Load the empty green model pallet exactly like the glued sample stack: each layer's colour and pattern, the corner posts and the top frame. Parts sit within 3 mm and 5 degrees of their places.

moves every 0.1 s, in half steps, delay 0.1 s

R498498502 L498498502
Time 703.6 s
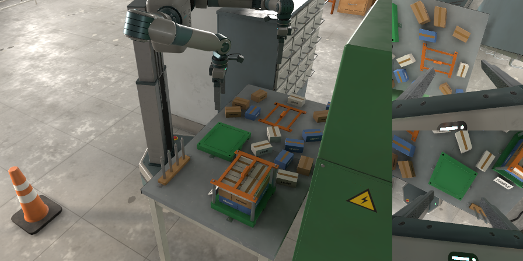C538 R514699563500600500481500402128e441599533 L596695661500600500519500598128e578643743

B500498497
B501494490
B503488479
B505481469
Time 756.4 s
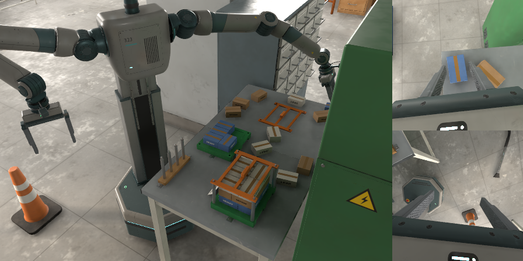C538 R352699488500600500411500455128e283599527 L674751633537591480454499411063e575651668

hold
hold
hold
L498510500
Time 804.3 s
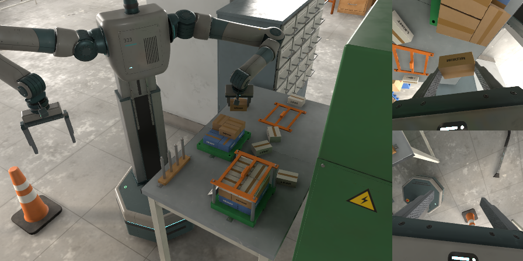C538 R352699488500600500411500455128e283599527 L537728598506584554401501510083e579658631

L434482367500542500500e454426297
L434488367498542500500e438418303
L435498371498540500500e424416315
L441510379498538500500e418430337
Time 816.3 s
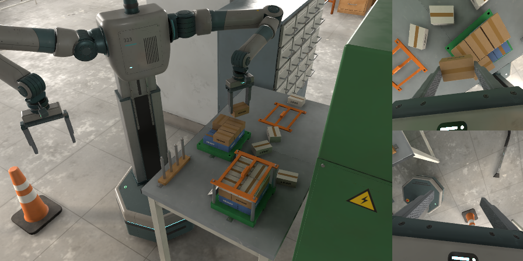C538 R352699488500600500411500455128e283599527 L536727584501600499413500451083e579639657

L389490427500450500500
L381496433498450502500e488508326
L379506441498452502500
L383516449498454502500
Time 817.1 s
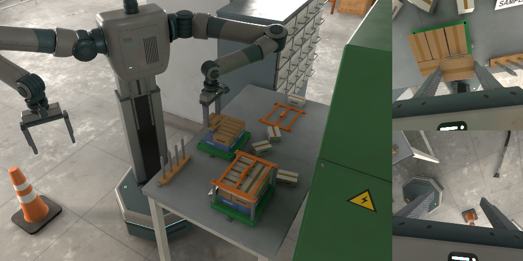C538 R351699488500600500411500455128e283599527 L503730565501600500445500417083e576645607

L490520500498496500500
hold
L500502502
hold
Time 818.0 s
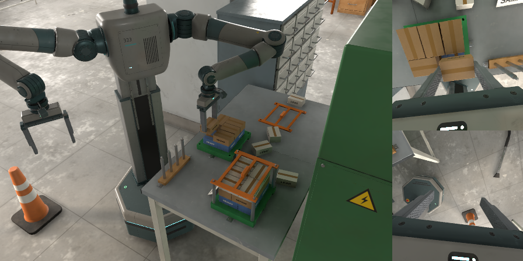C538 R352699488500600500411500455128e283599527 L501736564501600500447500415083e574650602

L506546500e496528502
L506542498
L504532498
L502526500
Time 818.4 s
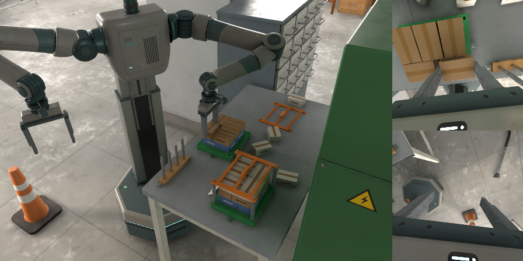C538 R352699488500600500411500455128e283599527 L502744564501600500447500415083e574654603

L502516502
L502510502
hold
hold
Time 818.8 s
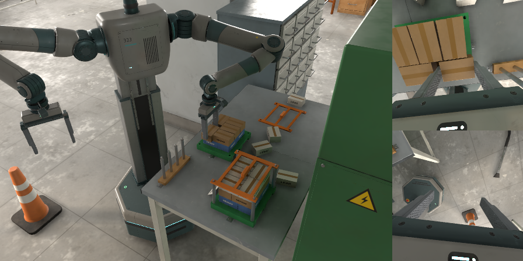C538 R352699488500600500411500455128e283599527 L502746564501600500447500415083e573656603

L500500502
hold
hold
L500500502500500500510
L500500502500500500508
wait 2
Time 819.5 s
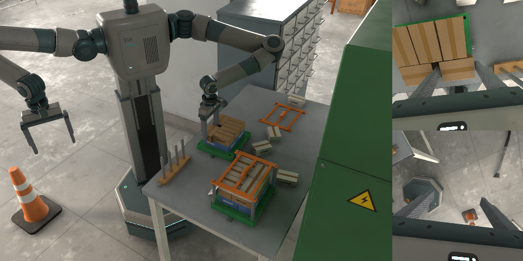C538 R352699488500600500411500455128e283599527 L502746564501600500447500415091e573656603

L500494502504500496500
L500486502514500490500
L500478502524500484500
L500474502530500482500
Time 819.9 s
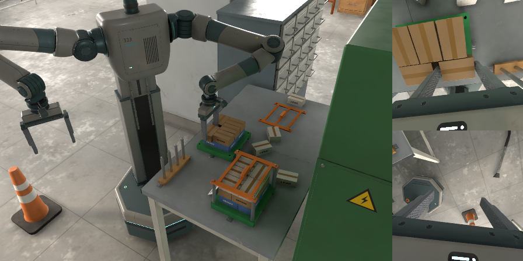C538 R352699488500600500411500455128e283599527 L502746564502600502447503415091e573655601

L500474502526500484500
L502482506518500488500
L506490512
L510496520e502490500
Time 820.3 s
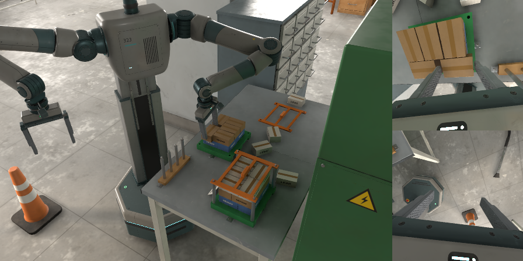C538 R351699488500600500411500455128e283599527 L502742564511598517448520417091e568653589

L514498522
L514498522
L510498518
hold
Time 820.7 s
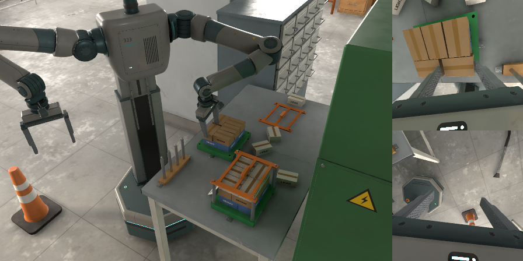C538 R352699488500600500411500455128e283599527 L504742566512598518448522417091e569652590

L504500508
hold
hold
hold
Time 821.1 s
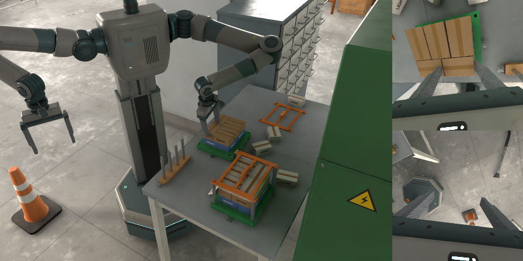C538 R351699488500600500411500455128e283599527 L504742567512598518448521417091e569652591

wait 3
L502498504
hold
hold
L502500504
hold
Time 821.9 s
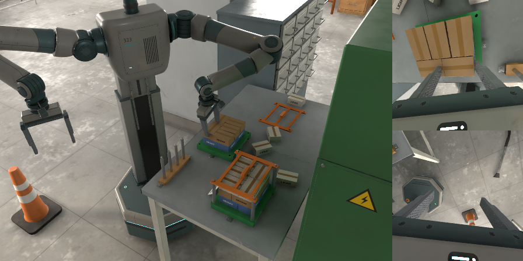C538 R352699488500600500411500455128e283599527 L504742568512598518448522417091e569652592

L500498502
L498494498
L496488496
L498478496
L504462500500502502500
L516444502500506502500
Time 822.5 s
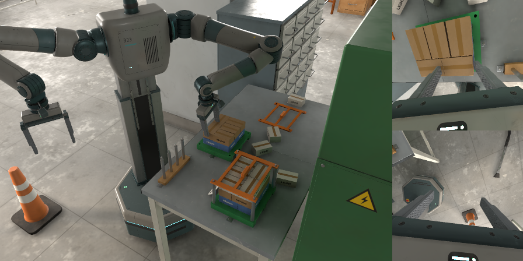C538 R352699488500600500411500455128e283599527 L504740567512598518448522417091e569651591

L542436508498514504500
L574442513498526506500
L604458517498536510500e551452625
L626476519498544512500e548458645
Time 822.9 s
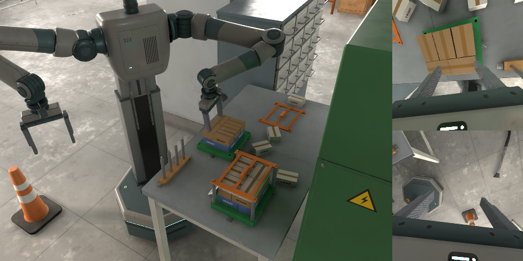C538 R351699488500600500411500455128e283599527 L509731568511598517443520421091e573645598

L636490522498548514490
L640502522498550512500
L640508524498550512490
L640514524500550512500
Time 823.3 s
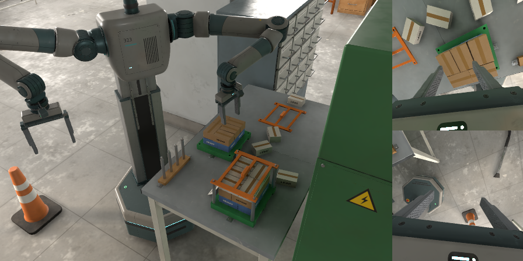C538 R352699488500600500411500455128e283599527 L529729571508599513424514437081e580639622

L640520524502550512497e507492606
L640524524502550512500
L642530524504550512500
L642534524504550512500
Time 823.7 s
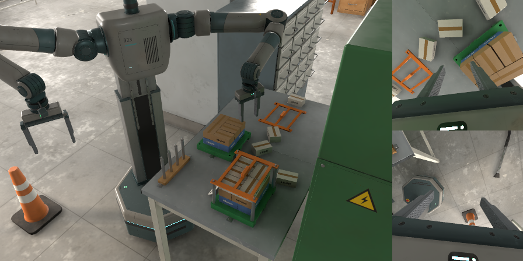C538 R352699488500600500411500455128e283599527 L551732574504599512409508460070e581638640

L636544526504550510500
L628556523504546510500
L604566521504538508500
L576572515502528504500
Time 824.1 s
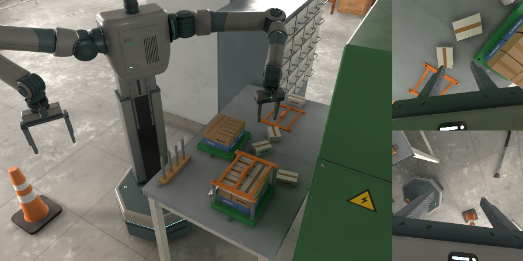C538 R352699488500600500411500455128e283599527 L575740579499599514401501488070e580641647

L544566509
L520552504500510500500e500514480
L508534502500504498500e500508484
Le500504488
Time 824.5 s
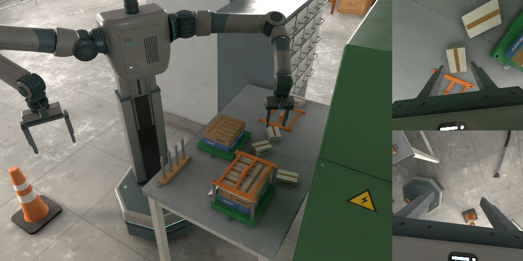C538 R352699488500600500411500455128e283599527 L583750580499599516400499498070e581643645

hold
hold
hold
hold
hold
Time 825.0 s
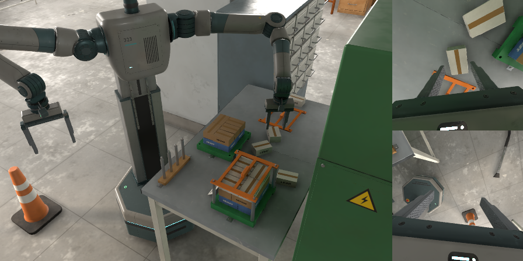C538 R352699488500600500411500455128e283599527 L583752580500599516400500498070e581644644

L496498500
L496496500
hold
hold
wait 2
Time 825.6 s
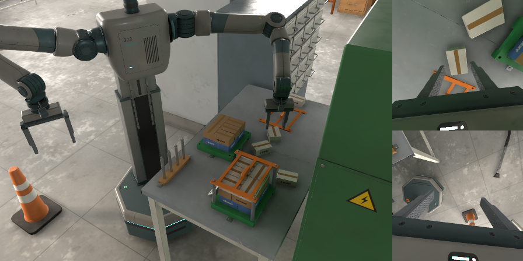C538 R352699488500600500411500455128e283599527 L583751580500599516400500498070e581643644

L498510502
L498524504
L498540506
L498548506
L498548504
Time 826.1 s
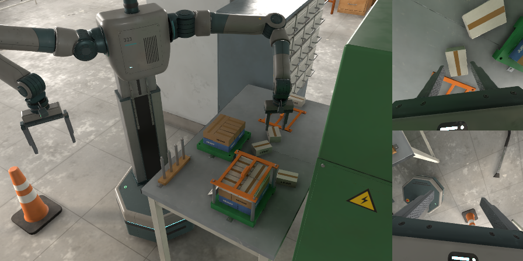C538 R352699488500600500411500455128e283599527 L583754580500599516400500498070e581645643

L500542502
L498530502
L500518500
L500510502
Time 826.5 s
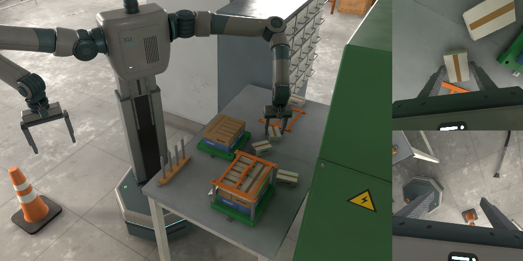C538 R352699488500600500411500455128e283599527 L582762580500599516400500498070e580648641

hold
L498500502
L498498502498500500477
hold
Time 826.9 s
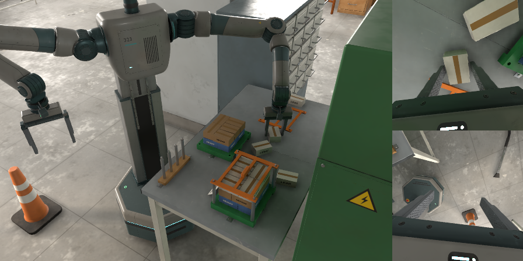C538 R352699488500600500411500455128e283599527 L582763581500599516400500498070e580648640

hold
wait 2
L500498500500500500490
hold
hold
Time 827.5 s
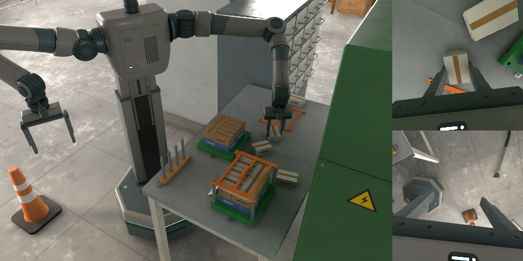C538 R352699488500600500411500455128e283599527 L582763581500599515400500498054e580648641

hold
L498488502
L498472502e502484502
L496446502500498500500
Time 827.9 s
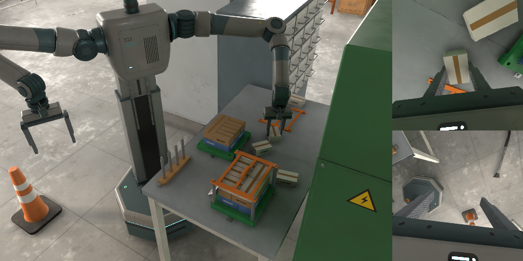C538 R352699488500600500411500455128e283599527 L582762580500599515400500499054e580648641

L490422504500496500500
L470398506500486500500
L448386509502476500500
L424388511502466502500
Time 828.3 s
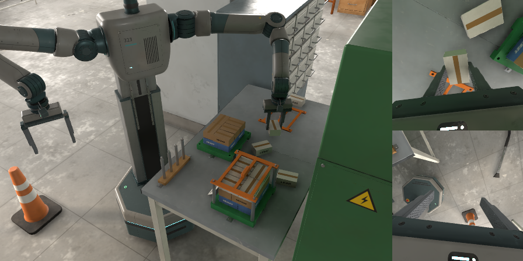C538 R352699488500600500411500455128e283599527 L580750581500599514400500495054e581644645

L406400513502458502500
L396418515502452502500
L390432515502450502500
L388444517502450502500e500486508
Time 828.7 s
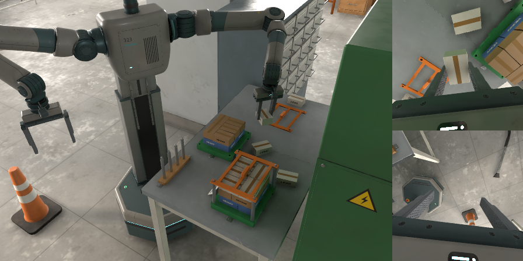C538 R352699488500600500411500455128e283599527 L566735582496599514404500472054e580640651

L388452517500450502500e500488504
L388460517500448500500e500490498
L388466517500448500500e500496490
L388470515500448502500e502494486
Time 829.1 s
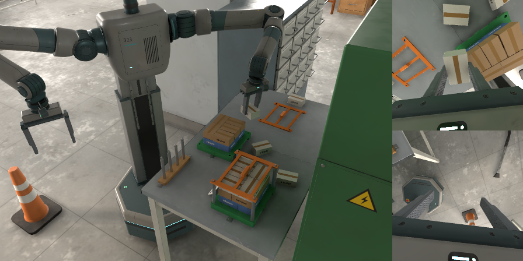C538 R352699488500600500411500455128e283599527 L546727584492599512417501444054e580637653

L388476515500450502500
L392486515500452502500
L398500515500454502500
L414518513500460502500
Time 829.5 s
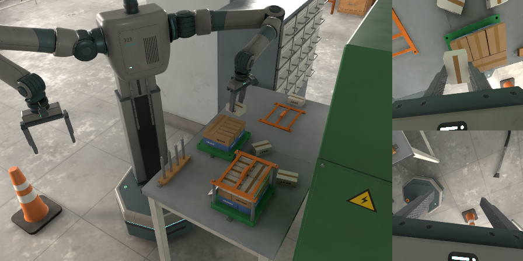C538 R352699488500600500411500455128e283599527 L531724586490599510433500426054e580637650

L434532509500468502500
L458534508
L476530504500490502500
L490520504
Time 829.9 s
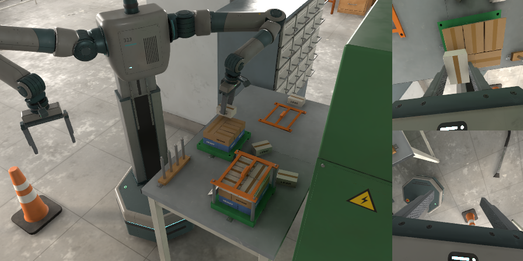C538 R352699488500600500411500455128e283599527 L521729587487599508446500416054e581640645

L496510504500498500500
hold
hold
hold
L498508502
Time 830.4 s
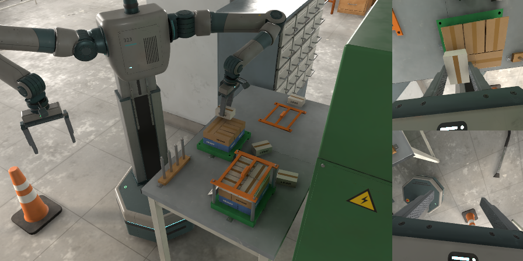C538 R352699488500600500411500455128e283599527 L520731587487599508447500415054e581641644

L498516502
L498524502
L500528502
L500524502
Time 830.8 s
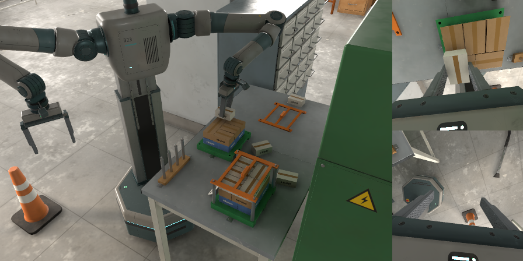C538 R352699488500600500411500455128e283599527 L520733587487599508447500415054e581642644

L500518502
L498510502
hold
hold
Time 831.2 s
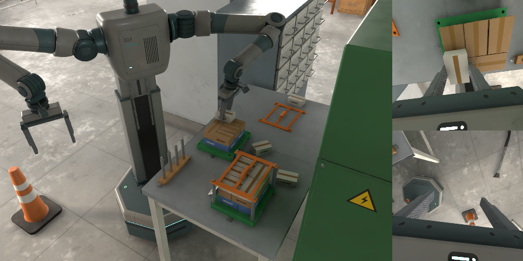C538 R352699488500600500411500455128e283599527 L520737587487599508447500415054e581643643

hold
L500500502500500500512
hold
hold
hold
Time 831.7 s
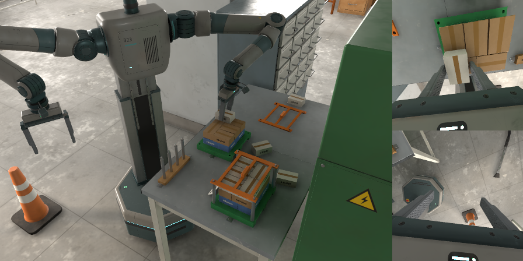C538 R352699488500600500411500455128e283599527 L520737587487599508447500415066e581644643

L500492502
L500482502
L502462502
L504440504e502470516
L518428514500508500500
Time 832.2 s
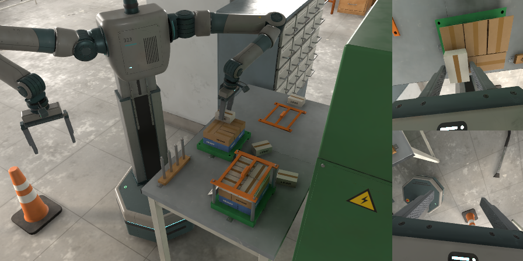C538 R352699488500600500411500455128e283599527 L520735587487599508447500415066e581643644

L542432530500518500500
L567450549500530500500
L593472565500540500500
L609492575500548500500
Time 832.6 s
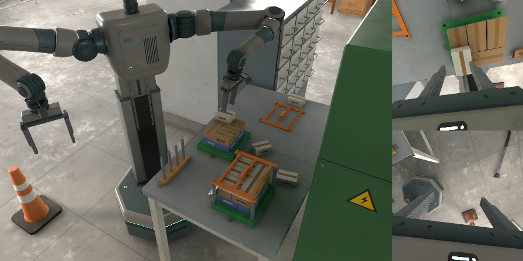C538 R352699488500600500411500455128e283599527 L525724590488599509441500420066e580638653

L619508581500552500500
L621518581500552500506
L623524581500552498500
L623528581500554498508
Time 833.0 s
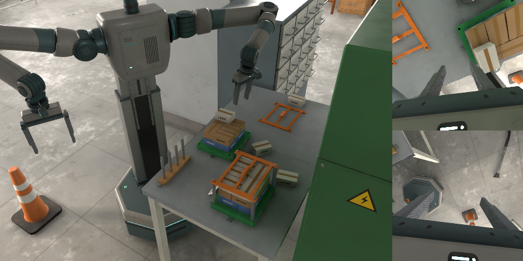C538 R352699489500600500411500455128e283599527 L545725604490599512419499441072e573639678

L623532581500554498500
L623534583502554498509e463504572
L623534583500554498500e465508564
L621534581500554498507
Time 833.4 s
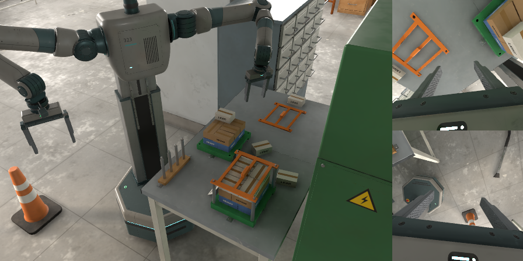C538 R352699488500600500411500455128e283599527 L562729615494599514407499463089e569639687

L621534579500554498500
L621534579500554498503
L623534579500554496500
L623534579500552496500e484500524
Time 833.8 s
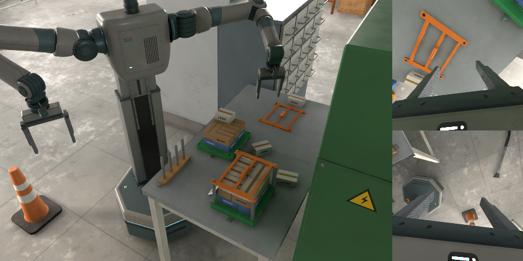C538 R352699488500600500411500455128e283599527 L584736629498599515400499495099e563639697

L623534581500552498500e488504518
L623534579500554498500e492504512
L623534579500554498500e496502506
L621534577500552496500e502502496
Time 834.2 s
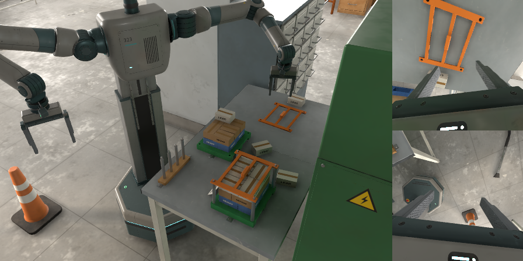C538 R352699488500600500411500455128e283599527 L601741641502599515402499520099e562640699

L617532575500550496500e508502488
L607530567500546498500e510500484
L591530557500540498500
L568530543500530498500
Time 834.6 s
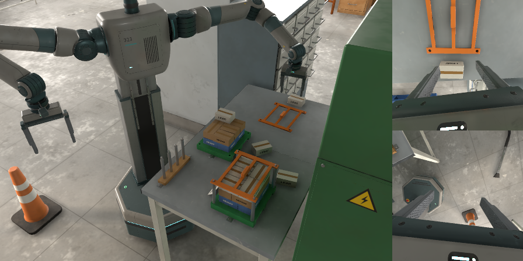C538 R352699488500600500411500455128e283599527 L621747654507599513413500549099e563640697

L544526527500520496500
L524520516500512496500
hold
hold
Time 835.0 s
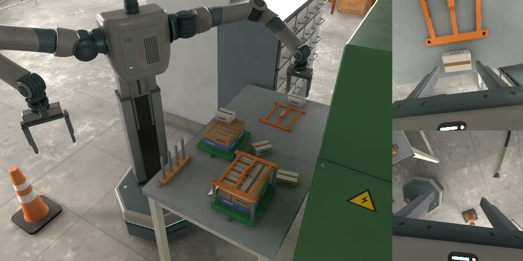C538 R352699488500600500411500455128e283599527 L628751659509599512419500558099e564640695

L500500500
L500498500500500500500
hold
hold
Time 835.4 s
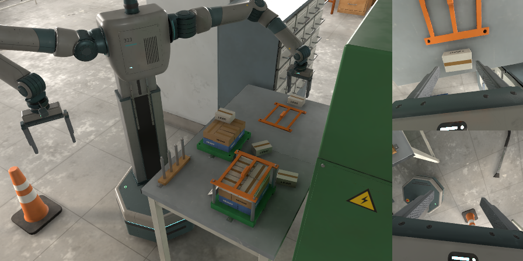C538 R352699489500600500411500455128e283599527 L629752659510599512419501559099e565640694

hold
L496510502
L496522502
L496538504502500500500
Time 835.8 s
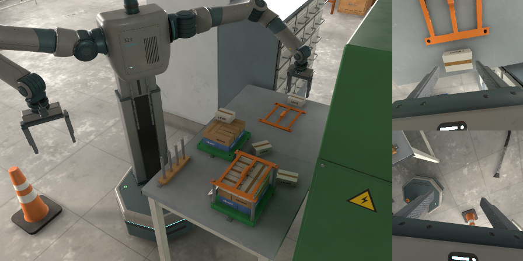C538 R352699488500600500411500455128e283599527 L629752659509599512419501559099e565640694

L496544504
L498544502
L498540502
L498528502
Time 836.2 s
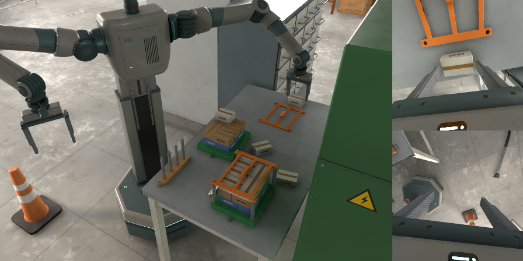C538 R352699488500600500411500455128e283599527 L628759659509599513419500559099e567641690

L498518500
hold
L498502500
hold
